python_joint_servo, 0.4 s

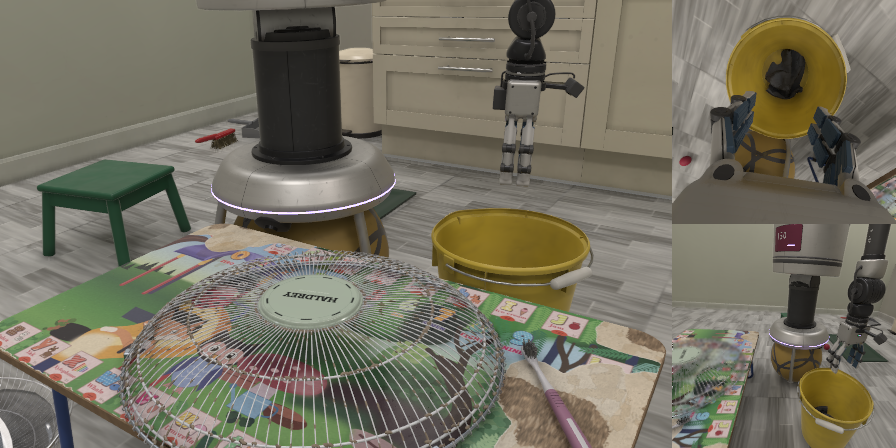R joints -64 105 70 0 7 1, 203 353 391, -1 -2 -100, 90 -44 0, 84. Torso joints 12. Camera 1178 -129 727, -91 15 -38, 17 98 -4
arm.servo_j([-1.115, 1.831, 1.216, -0.008, 0.120, 0.009])
arm.gripper.move(0.084)
torso.move(0.012)

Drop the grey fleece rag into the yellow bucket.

arm.servo_j([-1.111, 1.666, 1.403, 0.030, 0.135, -0.032])
arm.gripper.move(0.100)
